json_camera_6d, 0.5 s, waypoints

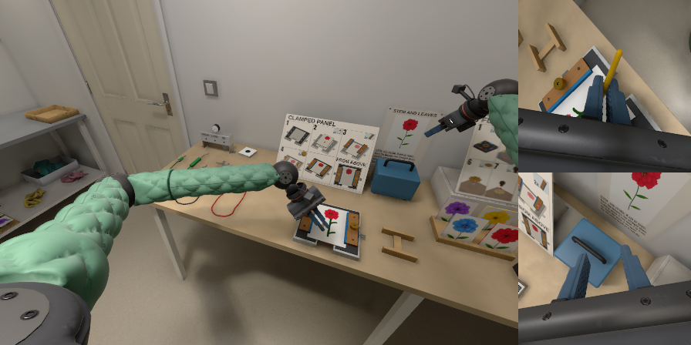R 646 -153 812, -14 30 94, 89 -38 26, 40. L 205 170 702, 62 78 13, -79 61 10, 6. Base. Head 25 35. Camera 660, 0 -81 -58
{"right": {"position": [0.646, -0.153, 0.812], "rotation": [-0.440, -0.872, 0.217, 0.887, -0.384, 0.256], "gripper": 0.040}, "left": {"position": [0.205, 0.170, 0.702], "rotation": [0.002, 0.165, -0.986, -0.787, 0.609, 0.101], "gripper": 0.006}, "base": [0.000, 0.000, 0.000], "head": [0.437, 0.612]}

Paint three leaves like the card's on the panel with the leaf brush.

{"right": {"position": [0.646, -0.153, 0.813], "rotation": [-0.440, -0.871, 0.217, 0.887, -0.384, 0.256], "gripper": 0.040}, "left": {"position": [0.204, 0.157, 0.694], "rotation": [0.007, 0.163, -0.987, -0.789, 0.607, 0.094], "gripper": 0.000}, "base": [0.000, 0.000, 0.000], "head": [0.437, 0.612]}
